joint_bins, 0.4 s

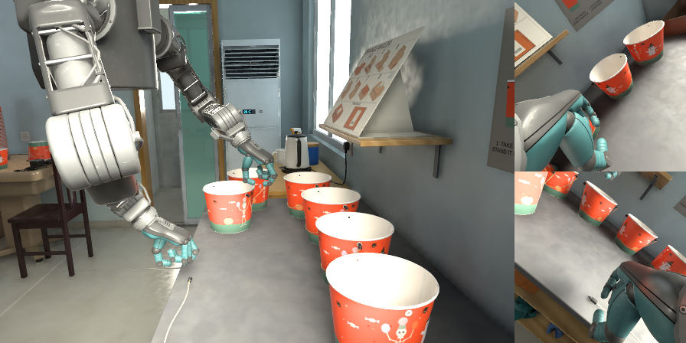R joints 35 37 -125 116 -26 -80 112, 160 -92 42, 1 0 -100, 98 22 1, 11, tips 18 28 107, 18 66 108, 7 43 74, -10 40 66. L joints 13 52 -61 132 4 -67 58, 349 124 191, 0 0 -100, -96 29 0, 12, tips 17 -28 107, 17 -66 108, 6 -43 74, -10 -40 66. Torso joints 555. Base. Camera 439 -857 453, -9 97 -21, 100 9 -2

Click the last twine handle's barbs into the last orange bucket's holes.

116 114 145 98 139 131 140 4 128 134 126 129 121 126 128 128 128 128 129 127 128 127 128 128 128 128 128 31 128 128 128 128 128 128 128 128 128 128 128 128 128 128 128 128
